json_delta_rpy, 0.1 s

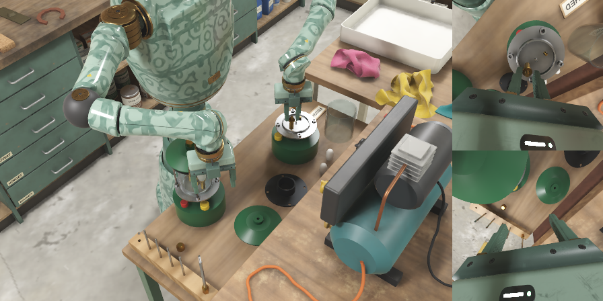R 461 -359 248, 0 1 -100, 65 76 0, 85. L 425 50 168, 0 0 -100, 76 65 0, 22. Base. Camera 1049 -919 1209, -48 50 -72, 77 64 -6

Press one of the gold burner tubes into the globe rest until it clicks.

{"left": {"grip": 0.22}}
